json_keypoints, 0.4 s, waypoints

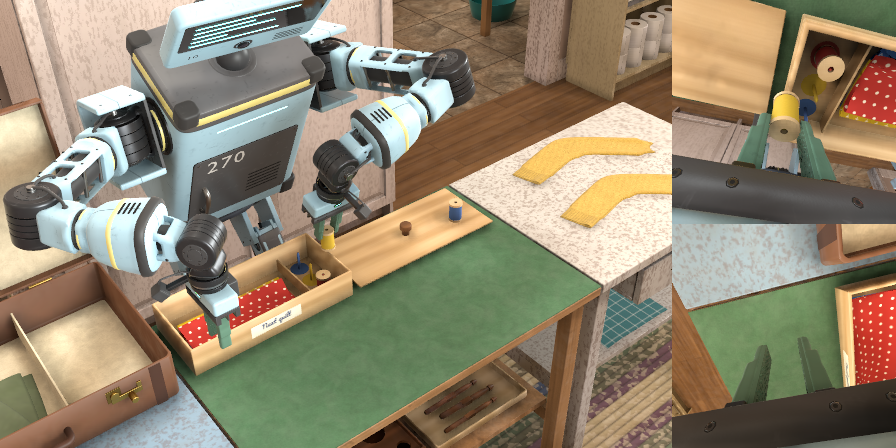R 524 -303 983, 1 0 -100, -100 0 -1, 30. L 329 57 928, -28 1 -96, -1 -100 -1, 30. Base. Camera 1589 -725 2047, -68 43 -60, 57 82 -5
{"right": {"points": [523.7, -303.8, 1102.7, 549.7, -303.4, 982.9, 499.3, -303.6, 982.5]}, "left": {"points": [362.2, 55.6, 1043.3, 328.9, 32.1, 927.8, 329.3, 81.8, 928.2]}, "base": [0.0, 0.0, 0.000]}

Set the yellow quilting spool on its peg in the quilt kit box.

{"right": {"points": [525.1, -303.5, 1102.8, 549.8, -303.5, 982.7, 499.5, -304.0, 982.9]}, "left": {"points": [355.3, 14.3, 1029.7, 322.4, 4.7, 914.3, 322.6, 24.8, 914.3]}, "base": [-0.1, 0.4, 0.000]}
